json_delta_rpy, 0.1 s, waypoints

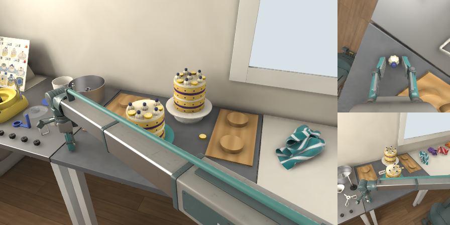R 930 -412 799, 0 0 -100, 60 -80 0, 40. Base. Camera 240 240 1523, 29 -78 -56, -94 -34 -1

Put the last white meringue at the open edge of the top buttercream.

{"arm": {"position": {"x": -0.1, "y": -0.1, "z": 0.0}, "rotation": {"roll": 0.4, "pitch": -0.3, "yaw": -0.8}, "grip": 0.26}, "base": {"forward": -0.3, "left": -0.1, "turn_left": 0.0}}
